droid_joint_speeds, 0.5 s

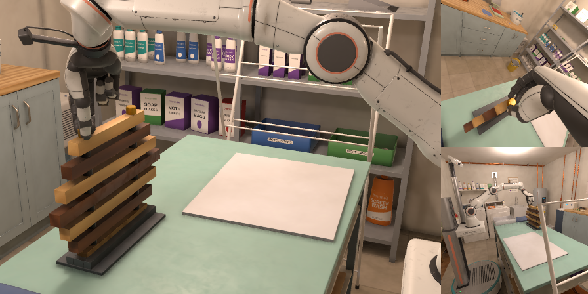R joints -10 48 41 -60 91 41, 843 30 313, 0 1 -100, 58 -81 -1, 15, tips 21 49 177, 34 87 178, 8 84 177, -14 61 79, -31 59 72. Torso joints 575. Base. Camera 220 930 664, 32 -88 -34, -94 -35 2

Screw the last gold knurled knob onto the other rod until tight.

[0.02, -0.08, 0.13, 0.09, -0.17, -0.04, 0.85, -0.005, -0.026, 0.006, 0.003, 0.016, 0.003, 0.000, 0.012, 0.003, 0.000, 0.000, 0.000, 0.000, 0.000, 0.000, 0.000, 0.000, 0.000, 0.000]
